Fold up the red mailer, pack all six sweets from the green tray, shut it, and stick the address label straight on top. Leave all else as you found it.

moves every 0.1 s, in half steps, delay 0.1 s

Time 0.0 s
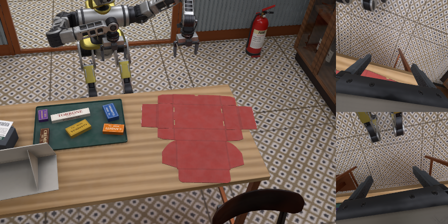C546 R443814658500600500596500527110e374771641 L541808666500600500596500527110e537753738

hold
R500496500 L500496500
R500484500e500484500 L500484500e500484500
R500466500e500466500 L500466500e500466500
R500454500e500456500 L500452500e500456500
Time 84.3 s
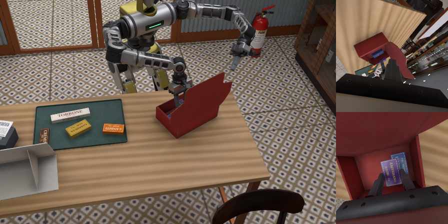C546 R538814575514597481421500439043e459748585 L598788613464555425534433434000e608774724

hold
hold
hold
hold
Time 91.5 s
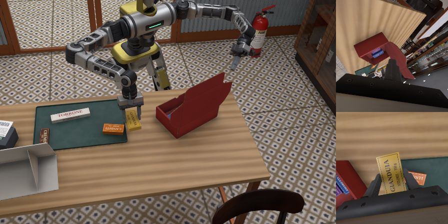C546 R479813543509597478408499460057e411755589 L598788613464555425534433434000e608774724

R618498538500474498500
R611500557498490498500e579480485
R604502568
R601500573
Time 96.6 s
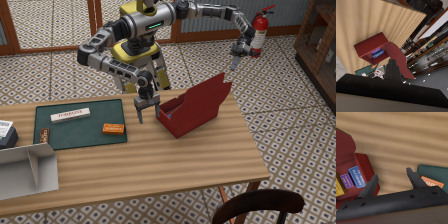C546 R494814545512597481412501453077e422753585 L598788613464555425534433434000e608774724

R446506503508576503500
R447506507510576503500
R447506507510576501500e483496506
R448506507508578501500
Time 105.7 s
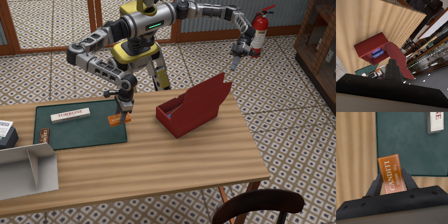C546 R461817548478597489453500588051e410756590 L598788613464555425534433434000e608773724

R545492488500424500500
R549494489500424500500
R551494489500424498500e512492496
R549494491500424498500
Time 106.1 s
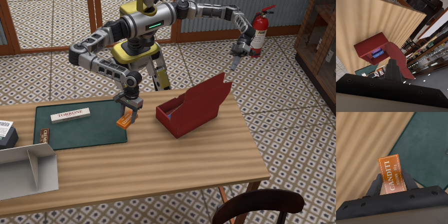C546 R471815545488597479412500548051e413756588 L598788613464555425534433434000e608773724

R547494491500424500500
R550494493500424500500
R550496497500422500500
R549496501500422500500
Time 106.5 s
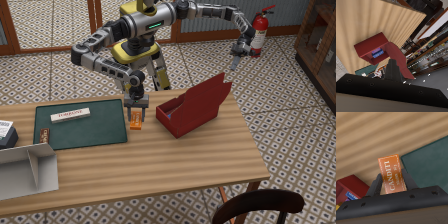C546 R482814543501597476400500493051e416755587 L598788613464555425534433434000e608773724

R547496504500424500500
R560496512500438498500e527492492
R576496524500454498500
R591496542498474500500
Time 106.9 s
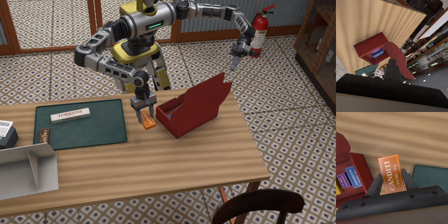C546 R494813545513597480416500445051e420755586 L598788613464555425534433434000e608773724

R602500563
R605502574500498500500
R606502576
R604502576e593486501
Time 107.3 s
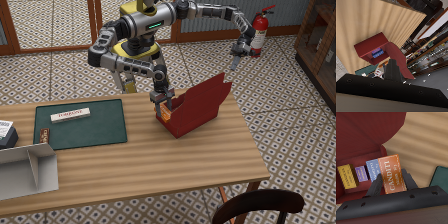C546 R516813559515597481421500439051e435753583 L598788613464555425534433434000e608773724

R604504576e598486509
R604502578e603490516
R604502578
R604502576
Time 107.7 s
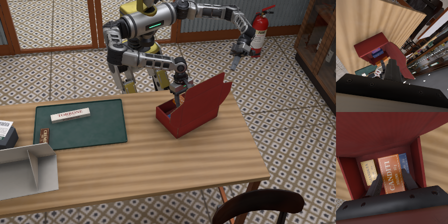C546 R539814575514597481421500439051e457750584 L598788613464555425534433434000e608773724

R601504575
R570502551
R527500520
hold
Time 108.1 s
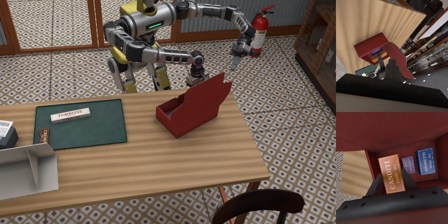C546 R557815588514597481421499439051e477751591 L598788614464555425534433434000e608773724

hold
R500528500
R500556500
R500570498
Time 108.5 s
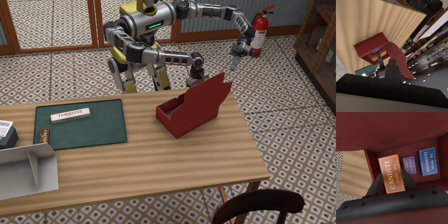C546 R557819588515597481421500439051e478752591 L598788613464555425534433434000e608773724

R500566500
R500550500
R498532500500500500515
R500516500500500500511
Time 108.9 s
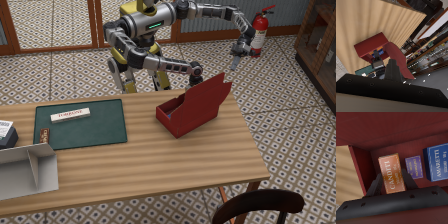C546 R557831588515597481421500439051e479759591 L598788613464555425534433434000e608773724

hold
R500500500
R498496500
R498480500
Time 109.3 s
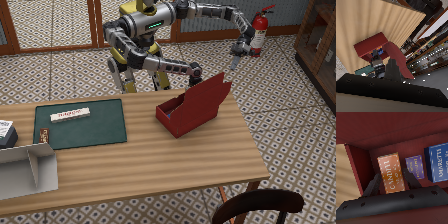C546 R557833588515597481421500439062e480761591 L598788613464555425534433434000e608773724

R498458498
R493422493
R479402483e469444496
R446428459
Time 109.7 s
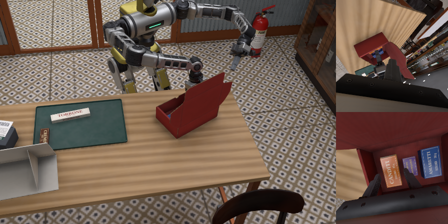C546 R556820587515597481421500439062e477756590 L598788613464555425534433434000e608773724

R416472435
R400496423
R398500423
R399500425
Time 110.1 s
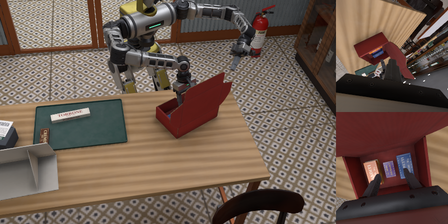C546 R537814573515597481421500439062e460750585 L598788613463555425534433434000e608774724

R398500423
R398500423e409508497
R398500423e414504504
R397500427
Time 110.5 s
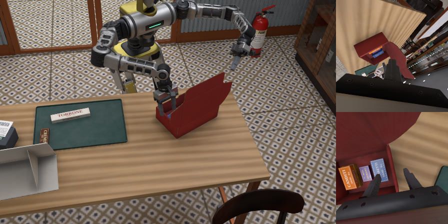C546 R515814557515597481421500439062e439752583 L598788613464555425534433434000e608774724

R394502432500502500504
R387504445500506500500
R381504460500510500500
R377502473498514502500
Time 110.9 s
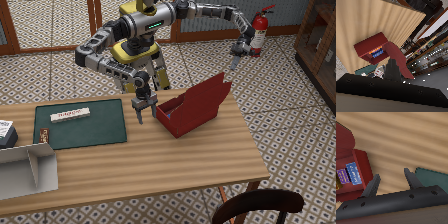C546 R491814544515597481419501441066e421756585 L598788613464555425534433434000e608774724

R374504481500514502500
R374504483500514500500
R372504483500514500500
R375504485500514502500
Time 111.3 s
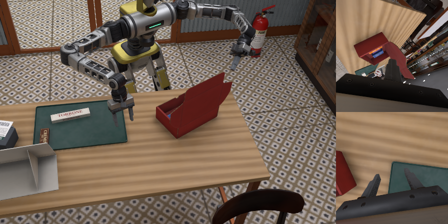C546 R463815540513597479414500450066e402761594 L598788613464555425534433434000e608774724

R375506485500516502500
R374506483500516500500
R372504483500514500500
R373504485500514500500
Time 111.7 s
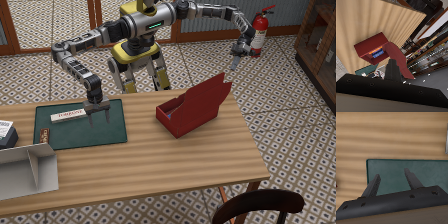C546 R436816536510597478409500460066e388767605 L598788613464555425534433434000e608774724

R373506485500514502500
R375506485500514502500
R375504485500514500500e485518524
R374504483500516500500e492516517
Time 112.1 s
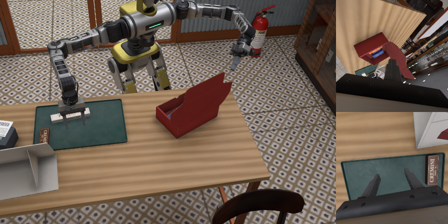C546 R408817533508597477405500469066e382770613 L598788613464555425534433434000e608774724

R374506483500516502500
R374504483498514502500
R381506486498514502500
R426502492
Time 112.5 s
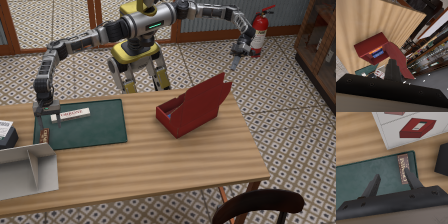C546 R381818530505597476402501480066e380772615 L598788613464555425534433434000e608774724

hold
R500498498
hold
R500506498500500500495
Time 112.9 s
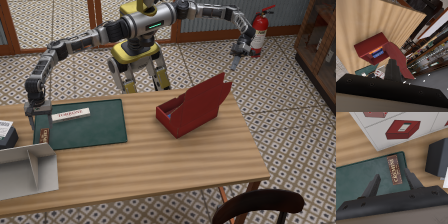C546 R374818530504597476402500482066e381771614 L598788613464555425534433434000e608774724

R496532501
R492560503500500500495
R491574505
R494572503
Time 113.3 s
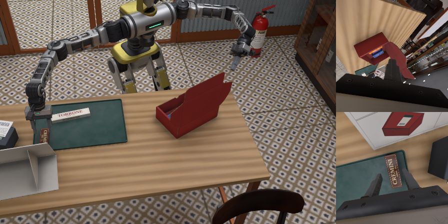C546 R373827530504597476402500482056e381772615 L598788613464555425534433434000e608774724

R498556500
R500536500500500500495
R500516500
R500504500500500500495
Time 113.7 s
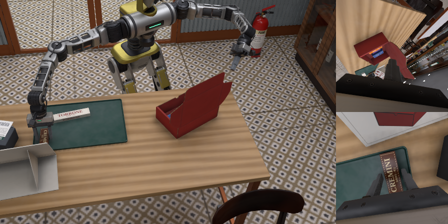C546 R373838531504597476402500482051e381772614 L598788613464555425534433434000e608774724

hold
R500500500500500500495
hold
R500500500500500500495
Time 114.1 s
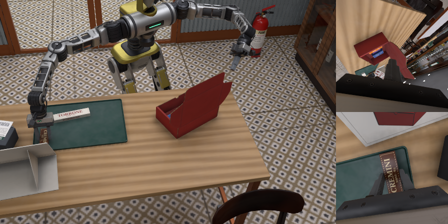C546 R373838530504597476402500482041e382771614 L598788613464555425534433434000e608774724

hold
R500492500
R502446500
R510400501500500500495e493506511
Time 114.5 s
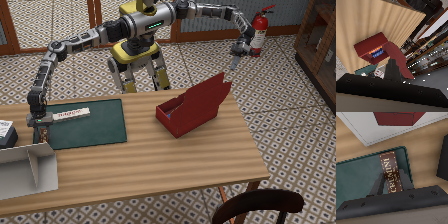C546 R373837530504597476402500482039e381771614 L598788613464555425534433434000e608774724

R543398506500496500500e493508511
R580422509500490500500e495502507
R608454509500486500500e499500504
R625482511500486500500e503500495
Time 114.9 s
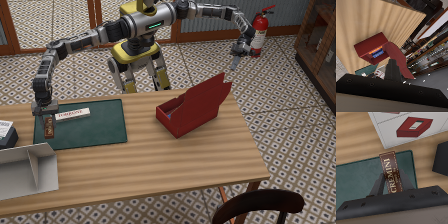C546 R385817532505597476403500478039e380772616 L598788613464555425534433434000e608773724

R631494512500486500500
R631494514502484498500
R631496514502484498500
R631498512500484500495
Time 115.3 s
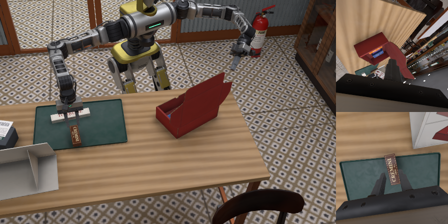C546 R413815534508597477406500467034e381771614 L598788613464555425534433434000e608773724

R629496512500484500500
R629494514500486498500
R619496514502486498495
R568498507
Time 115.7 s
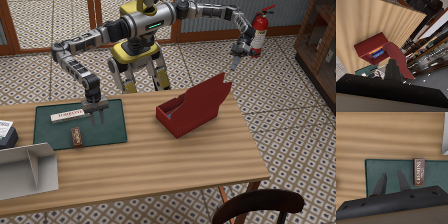C546 R441814537510597478410500457024e388766605 L598788613464555425534433434000e608773724

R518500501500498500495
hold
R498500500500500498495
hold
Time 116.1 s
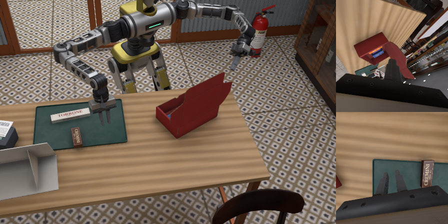C546 R446814537511597479411500455014e391765602 L598788613464555425534433434000e608773724

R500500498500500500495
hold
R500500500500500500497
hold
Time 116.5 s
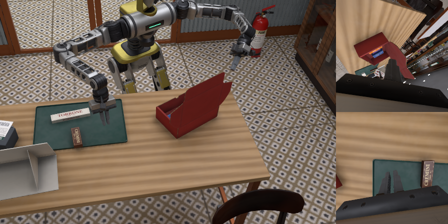C546 R446814537511597479411500455002e391765602 L598788613464555425534433434000e608773724

R496500499500500500540
R465504497498504500540
R430510494496510499540
R412512492496512499517
